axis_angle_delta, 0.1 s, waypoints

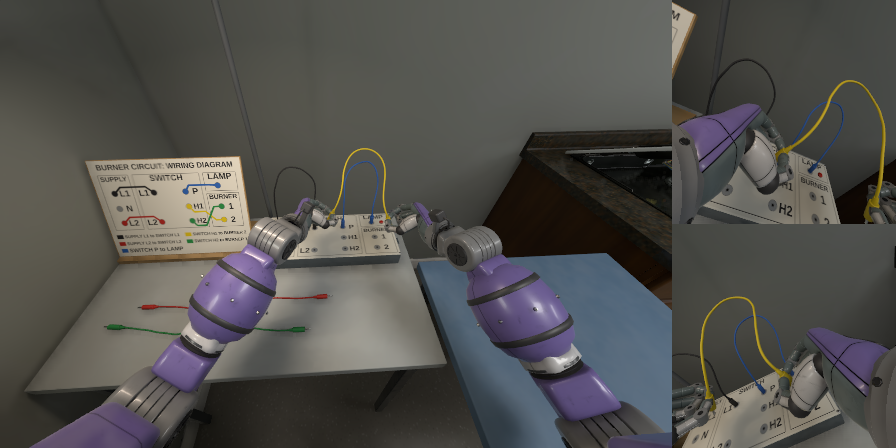R 545 -154 163, 39 75 -53, 89 -46 1, 1, tips 18 35 106, 19 57 107, 7 45 63, -10 43 56. L 572 -23 163, 33 -78 -52, -92 -40 1, 0, tips 17 -35 106, 19 -56 108, 7 -44 63, -10 -42 56. Base. Head -3 44. Camera 118 -4 570, 72 -4 -69, -5 -100 0

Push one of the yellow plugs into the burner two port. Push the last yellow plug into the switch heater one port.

right position: 1.2 0.5 -2.6; rotation: 0.88 -0.46 -0.16 11.4; gripper: 0.1; thumb: 0.0 0.5 -0.2; index: 0.1 -0.6 -0.3; middle: 0.0 -0.1 0.1; ring: 0.0 -0.1 0.1
left position: 2.7 -2.7 -2.6; rotation: -0.90 -0.42 -0.07 11.2; gripper: 0.1; thumb: 0.2 -1.1 -0.6; index: 0.3 1.3 -0.8; middle: 0.0 0.0 0.0; ring: 0.0 0.0 0.1
base: 0.0 0.0 0.0
head: 0.9 -1.0
